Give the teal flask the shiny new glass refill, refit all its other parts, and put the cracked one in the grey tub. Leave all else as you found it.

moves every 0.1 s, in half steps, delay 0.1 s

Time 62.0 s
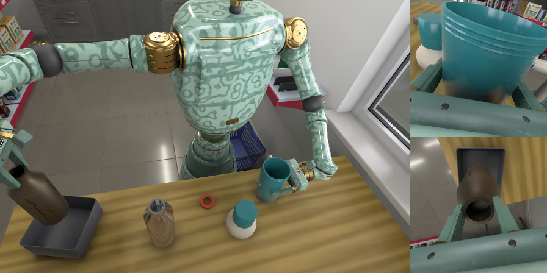C547 R399619326500600500515500401045e398583396 L568678364403517482481500598093e626648445

R502554502
R502574502
R502584502
R502580502
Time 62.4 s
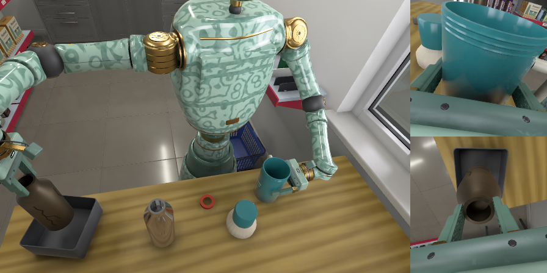C547 R399632326500600500515500401045e397585398 L568678364403517481481500598093e626648445

R502566502e498516502
R502548502500500500500
R500532502
R500522502
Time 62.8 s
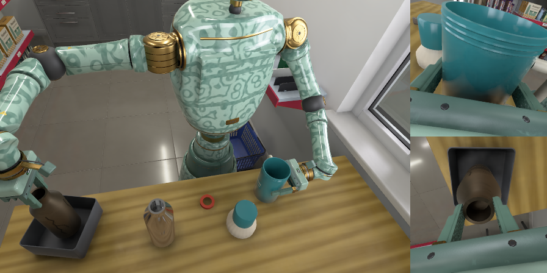C547 R399645326500600500515500401045e397587399 L568678364403517482481500598093e626648445

R500516502
hold
R500504502
hold
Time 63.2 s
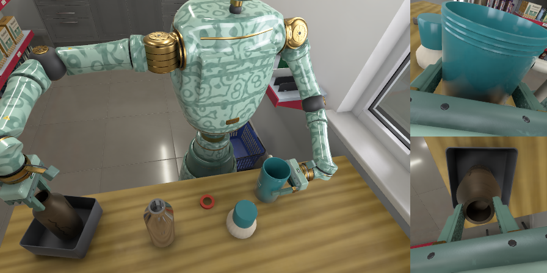C547 R399648327500600500515500401045e397587398 L568678365403517481481500598093e626648445

hold
R500506502500500500527
hold
hold
hold
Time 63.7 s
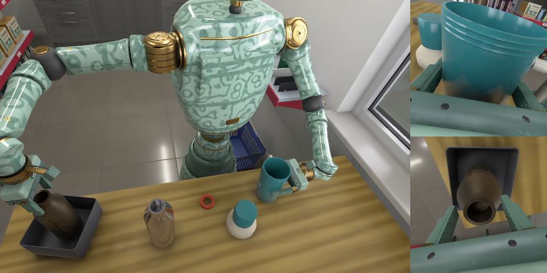C547 R399649327500600500515500401072e397587398 L568678364403517482481500598093e626648445

R500492500
R500484500
R500466500500492500500
R502444500500478500500
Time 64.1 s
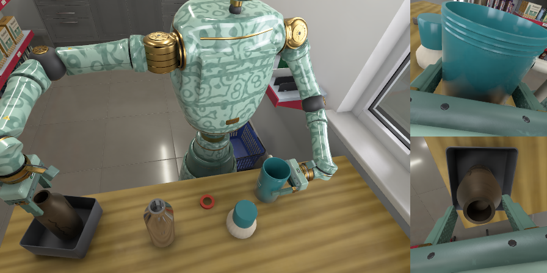C547 R399646327500600500516500401072e397586399 L568678364403517481481500598093e626648445

R520434498500468500500
R553438498500464498500
R583456498500464500500
R601478498500464500500
